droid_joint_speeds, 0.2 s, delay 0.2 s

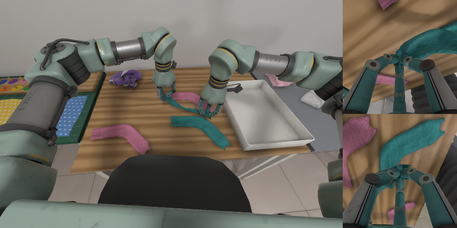R joints 93 34 -90 112 -123 110 61, 451 -132 906, 0 0 -100, -95 31 0, 3, tips 0 -8 147, 8 6 148, -9 6 147. L joints 93 18 -91 86 -124 111 -54, 534 56 906, 0 1 -100, 8 -100 -1, 3, tips 0 7 147, 8 -6 147, -9 -6 147. Torso joints 300. Base. Head 3 52. Camera 102 3 1328, 62 3 -79, 5 -100 0

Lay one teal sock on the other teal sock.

[0.03, 0.38, -0.04, 0.17, -0.02, -0.01, -0.15, 0.93, 0.000, 0.000, 0.000, 0.000, 0.000, 0.000, 0.000, 0.000, 0.000, 0.02, -0.35, -0.02, -0.26, 0.03, -0.01, 0.05, 0.93, 0.000, 0.000, 0.000, 0.000, 0.000, 0.000, 0.000, 0.000, 0.000, 0.000, 0.000, 0.000, 0.00, 0.00, 0.00]
